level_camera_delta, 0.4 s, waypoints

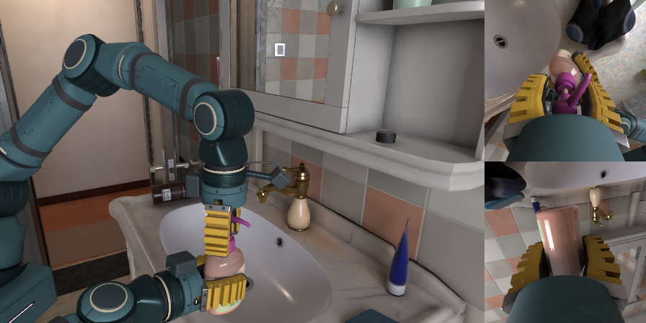R -28 352 467, 75 15 65, -65 1 76, 48. L -28 280 467, -1 100 0, -19 -1 -98, 48. Camera 481, 0 31 95, 100 0 0

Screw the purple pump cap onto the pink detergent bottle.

R499499500501500500490 L502447501500499501499
